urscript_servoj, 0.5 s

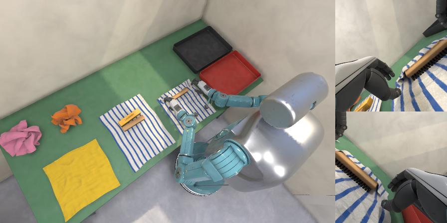R joints 14 24 -51 106 -42 -55 73, 485 -112 845, 55 1 -84, 84 1 55, 36, tips 15 21 124, 21 72 125, 4 72 125. L joints 9 20 -45 106 -44 -53 69, 482 113 845, 55 0 -84, -84 -1 -55, 36, tips 15 -21 124, 21 -72 125, 4 -72 125. Torso joints 347. Base. Camera 160 551 1939, 24 -33 -91, -61 -79 13
servoj([0.2415, 0.4276, -0.8888, 1.8521, -0.7392, -0.9614, 1.2749]) # right
rq_move(159) # right
set_thumb([0.015, 0.021, 0.124]) # right
set_index([0.021, 0.072, 0.125]) # right
set_middle([0.004, 0.072, 0.125]) # right
servoj([0.1576, 0.3552, -0.7844, 1.8565, -0.7751, -0.9223, 1.1988]) # left
rq_move(160) # left
set_thumb([0.015, -0.021, 0.124]) # left
set_index([0.021, -0.072, 0.125]) # left
set_middle([0.004, -0.072, 0.125]) # left
set_torso([0.347])
set_base([0.000, 0.000, 0.0000])

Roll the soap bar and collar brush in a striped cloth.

servoj([0.2268, 0.4759, -0.8812, 2.1348, -0.4479, -1.2443, 1.0410]) # right
rq_move(158) # right
set_middle([0.004, 0.073, 0.125]) # right
servoj([0.1301, 0.3877, -0.7784, 2.1397, -0.4896, -1.2241, 0.9397]) # left
rq_move(159) # left
set_middle([0.004, -0.073, 0.125]) # left
set_base([0.000, 0.000, 0.0001])
